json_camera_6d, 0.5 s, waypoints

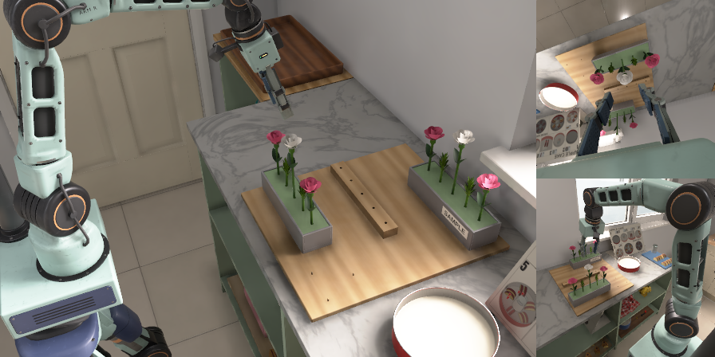R 26 -169 1267, 33 66 67, -33 -59 74, 58. Base. Camera 1042, -6 -77 -64
{"arm": {"position": [0.026, -0.169, 1.267], "rotation": [-0.884, 0.467, -0.022, -0.329, -0.587, 0.740], "gripper": 0.058}, "base": [0.000, 0.000, 0.000]}

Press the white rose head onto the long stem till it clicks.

{"done": true}
